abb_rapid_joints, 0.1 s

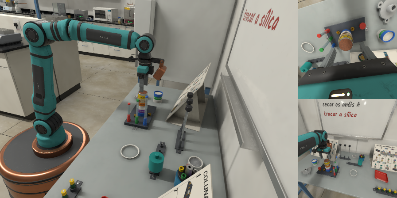R joints 0 4 90 0 86 4, 701 5 192, 1 1 -100, 7 100 1, 74. Camera 855 -831 588, -12 87 -49, 98 18 7
MoveAbsJ [-0.4,4.0,89.9,0.3,85.7,4.4], vmax, fine, tool0;
g_MoveTo 73.8;

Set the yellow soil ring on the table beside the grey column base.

MoveAbsJ [-0.1,3.9,94.1,-0.1,81.6,4.1], vmax, fine, tool0;
